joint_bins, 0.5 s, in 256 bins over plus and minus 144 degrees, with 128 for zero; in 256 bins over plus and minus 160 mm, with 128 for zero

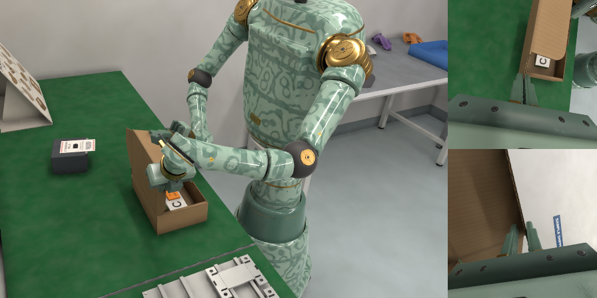R joints 32 22 -81 86 -67 -82 50, 489 -54 211, 91 18 38, -39 1 92, 17. L joints 51 26 -33 71 108 -111 -34, 549 178 202, 1 -53 -85, -100 5 -3, 2. Torso joints 427. Base. Camera 869 978 880, -45 -71 -54, -87 49 7

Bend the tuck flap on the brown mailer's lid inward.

125 135 142 165 186 124 89 84 128 128 128 128 128 128 128 0 128 128 128 128
